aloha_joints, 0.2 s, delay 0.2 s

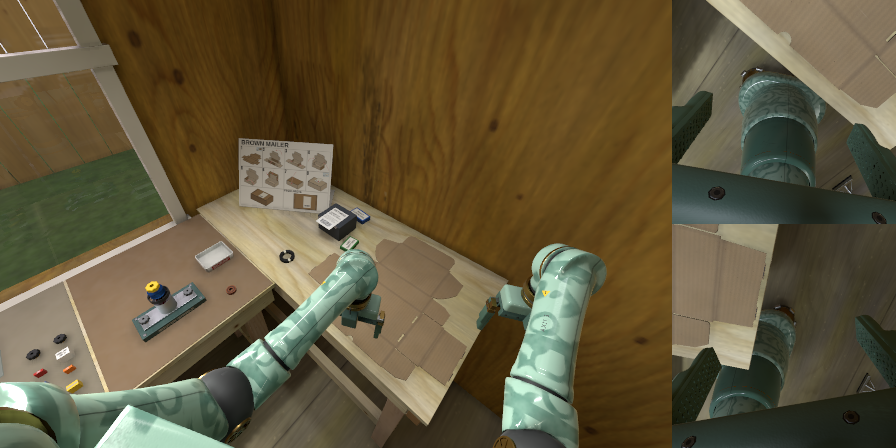R joints 27 -10 16 87 107 142 108, 459 -263 223, 0 0 -100, 0 -100 0, 110. L joints 20 -3 -28 83 53 -128 75, 405 74 163, 0 0 -100, 0 -100 0, 110. Torso joints 619. Base. Head 16 42. Camera 93 25 784, 71 20 -68, 28 -96 0
[0.353, -0.059, -0.490, 1.454, 0.917, -2.242, 1.309, 1.00, 0.479, -0.182, 0.287, 1.511, 1.871, 2.476, 1.888, 1.00, 0.619, 0.000, 0.000, 0.000, 0.280, 0.741]

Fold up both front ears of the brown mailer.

[0.355, -0.060, -0.491, 1.450, 0.916, -2.240, 1.309, 1.00, 0.482, -0.181, 0.288, 1.507, 1.873, 2.473, 1.890, 1.00, 0.619, 0.043, 0.097, -0.193, 0.280, 0.741]
